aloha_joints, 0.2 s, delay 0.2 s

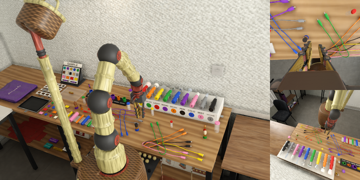R joints -7 3 33 108 -1 35 7, 480 53 160, -1 -2 -100, 2 -100 2, 22. Torso joints 246. Base. Camera -702 -671 1319, 70 44 -57, 46 -88 -11
[-0.125, 0.061, 0.582, 1.890, -0.024, 0.617, 0.126, 0.17, 0.246, 0.000, 0.000, 0.000]

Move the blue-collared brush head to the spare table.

[-0.208, 0.129, 0.606, 1.843, 0.006, 0.565, 0.177, 0.17, 0.246, 0.000, 0.000, 0.000]
